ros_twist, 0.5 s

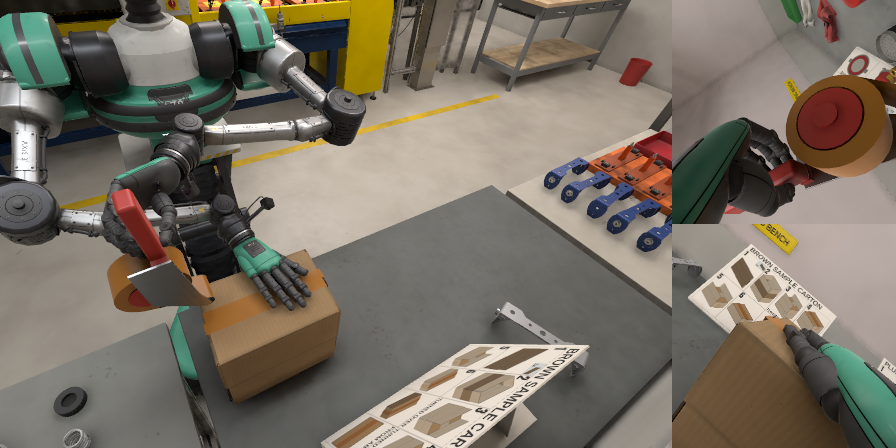R 465 82 130, 45 13 -88, 86 22 47, 30, tips 55 104 74, 27 144 97, 4 154 102, -18 145 98, -41 125 83. L 497 -110 415, 99 2 -14, -3 100 -4, 16, tips 10 -34 124, 23 -64 124, 6 -66 125, -13 -67 122, -29 -69 110. Base. Camera 895 -71 796, -60 39 -70, 49 87 7

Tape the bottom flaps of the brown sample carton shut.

right_twist: {linear: {x: 0.000, y: 0.000, z: 0.000}, angular: {x: 0.00, y: 0.00, z: 0.00}}
right_gripper: {position: 0.027}
right_thumb: {thumb_x: 0.000, thumb_y: 0.000, thumb_z: 0.000}
right_index: {index_x: -0.002, index_y: -0.002, index_z: -0.001}
right_middle: {middle_x: -0.001, middle_y: 0.002, middle_z: -0.003}
right_ring: {ring_x: 0.000, ring_y: 0.000, ring_z: -0.002}
right_little: {little_x: 0.000, little_y: 0.000, little_z: 0.000}
left_twist: {linear: {x: 0.000, y: 0.140, z: 0.122}, angular: {x: 0.02, y: 0.01, z: 0.00}}
left_gripper: {position: 0.001}
left_thumb: {thumb_x: 0.005, thumb_y: -0.002, thumb_z: -0.002}
left_index: {index_x: 0.001, index_y: -0.005, index_z: 0.003}
left_middle: {middle_x: -0.002, middle_y: -0.002, middle_z: 0.000}
left_ring: {ring_x: 0.000, ring_y: 0.001, ring_z: -0.002}
left_little: {little_x: 0.001, little_y: 0.000, little_z: -0.001}
cmd_vel: {linear: {x: 0.000, y: 0.000}, angular: {z: 0.000}}
